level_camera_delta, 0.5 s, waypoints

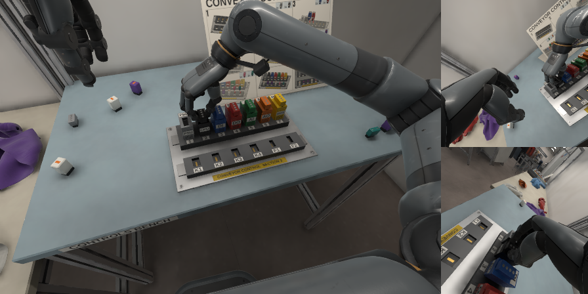R -46 343 377, -2 100 2, -96 -1 -29, 11, tips 16 34 123, 25 61 124, 6 61 124, -14 42 56. L -171 135 248, 0 100 1, 21 1 -98, 39, tips 17 -19 124, 26 -74 125, 6 -74 125, -13 -40 66. Base. Camera 1317, 0 79 62, 100 0 0

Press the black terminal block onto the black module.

R497492500499500499503t500498500i500501500m500501500r500499500 L452541534500465500501t500500500i500500500r500500500 B500500500
